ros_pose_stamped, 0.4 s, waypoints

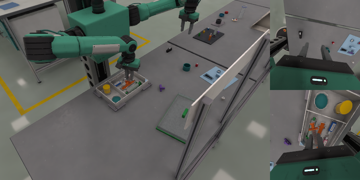R 428 -107 89, -1 0 -100, -88 -47 1, 15. L 439 382 186, 0 0 -100, 100 1 0, 46. Base. Camera 1002 -592 749, -52 47 -71, 69 72 -3
right_pose: {position: {x: 0.4283, y: -0.1073, z: 0.0888}, orientation: {x: 0.858, y: -0.514, z: -0.003, w: 0.002}}
right_gripper: {position: 0.0154}
left_pose: {position: {x: 0.4393, y: 0.3822, z: 0.1863}, orientation: {x: 0.703, y: 0.711, z: 0.000, w: 0.000}}
left_gripper: {position: 0.0456}
base: {forward: 0.0000, left: 0.0000, turn_left: 0.000}

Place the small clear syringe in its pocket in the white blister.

right_pose: {position: {x: 0.4000, y: -0.0982, z: 0.0769}, orientation: {x: 0.714, y: -0.700, z: -0.001, w: 0.002}}
right_gripper: {position: 0.0140}
left_pose: {position: {x: 0.4394, y: 0.3822, z: 0.1860}, orientation: {x: 0.703, y: 0.711, z: 0.000, w: 0.000}}
